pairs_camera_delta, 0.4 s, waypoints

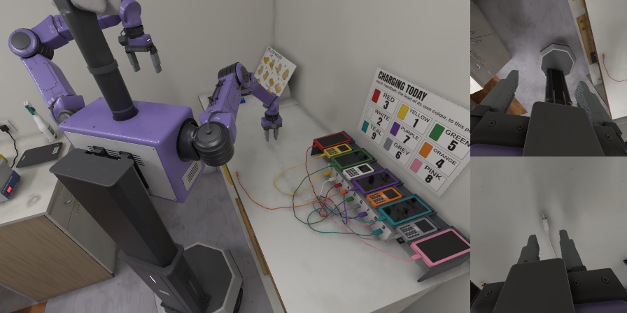R 191 -100 1227, 9 74 67, 98 -19 8, 36. L -353 -354 935, 9 73 67, 94 16 -29, 94. Base. Camera 828, -9 -73 -67

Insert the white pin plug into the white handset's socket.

R: position x=-1 y=+20 z=+22 rotation rx=+0.0 ry=+0.0 rz=+0.0 grip=-22 | L: position x=+0 y=+0 z=+0 | base forward=+0 left=+0 turn_left=+0.0
